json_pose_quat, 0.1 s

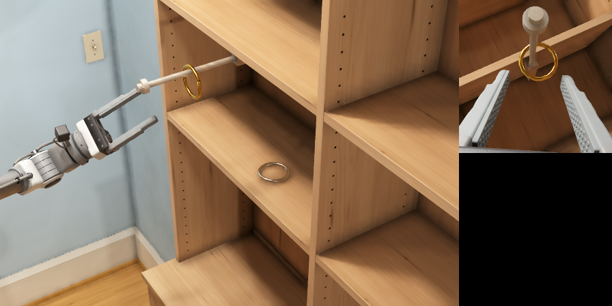R 425 15 1696, 84 -27 47, 0 -87 -50, 60. Camera -93 -1195 2495, 42 70 -58, 85 -52 -2
{"arm": {"position": [0.425, 0.015, 1.696], "rotation": [0.125, -0.462, 0.226, -0.848], "gripper": 0.060}}

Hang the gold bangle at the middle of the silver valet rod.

{"arm": {"position": [0.421, 0.015, 1.693], "rotation": [0.125, -0.469, 0.226, -0.845]}}
